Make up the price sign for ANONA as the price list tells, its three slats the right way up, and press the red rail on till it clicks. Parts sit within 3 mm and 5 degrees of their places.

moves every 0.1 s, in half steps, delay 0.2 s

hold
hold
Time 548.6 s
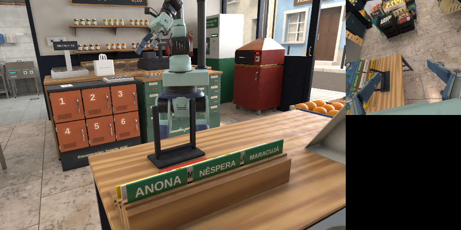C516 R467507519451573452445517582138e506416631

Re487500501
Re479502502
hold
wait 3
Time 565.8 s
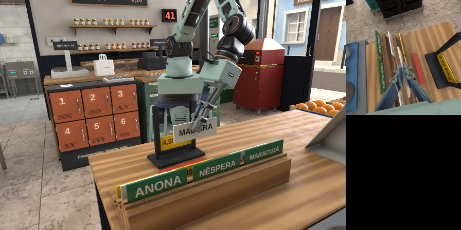C516 R511551408455585474454503589004e534440498

R469442581
R467450584
R466458589
R465468590
R463478589503500502500
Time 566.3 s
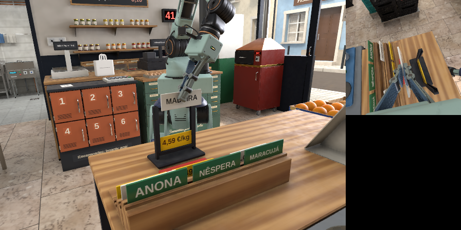C516 R502536431455586474453502588004e525424520

R467488584
R475494566
R483498544
R490500520
R497500505
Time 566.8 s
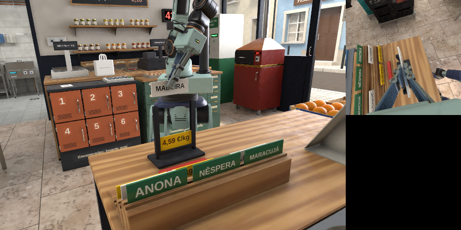C516 R495533451455586475453501588004e515417536

hold
hold
R510504485
R519508470498498499500
R522512466
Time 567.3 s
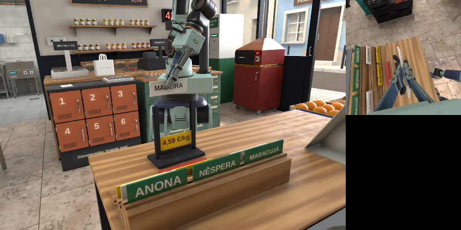C516 R495533450455586476453500588004e516417535

R516516474e526512474
R508522486
R503526495
R500528500501500498500
R499530502
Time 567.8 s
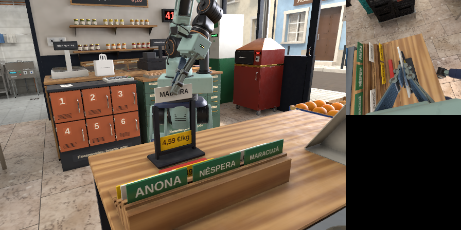C516 R498538445455586475453501588004e522420528

R500538500
R500550500
R500566500
R500580500
R502578501
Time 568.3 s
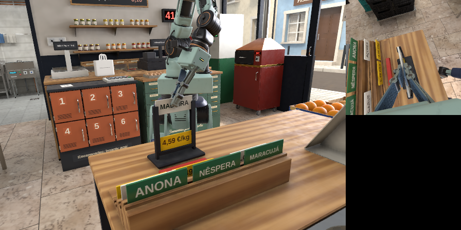C516 R498551445455586476453500588004e527424520

R502566501
R502548501
R500530500
R499514502
hold
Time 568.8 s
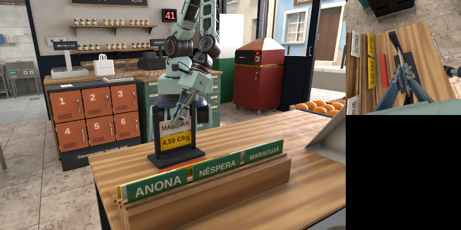C516 R498567445455586475452500588004e536433510

hold
hold
R500502500500500500514
R500502500500500500512
hold
R498496499
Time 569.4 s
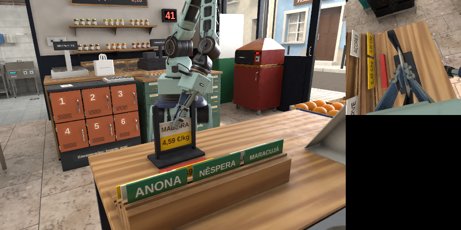C516 R498567445455586475452501588012e537433510

R500480500
R500462500
R500436500
R498414499
R500406493
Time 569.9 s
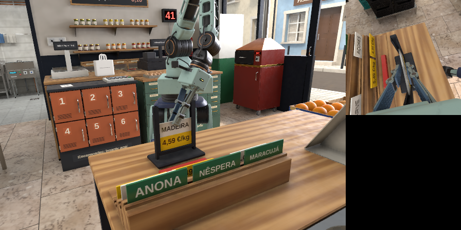C516 R498559445455586475452501588018e531428515

R500410480
R497436453498500503500
R495462428497500508500e516514474
R494488409496502509500e531532446
R494504399496502509500e533542430
